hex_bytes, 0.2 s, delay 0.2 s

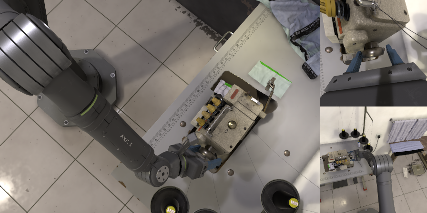R 142 885 32, 72 67 18, 65 -56 -52, 71. Camera 1645, 0 98 20, 100 0 0

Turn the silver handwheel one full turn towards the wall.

7FD8037FF5778066195A5
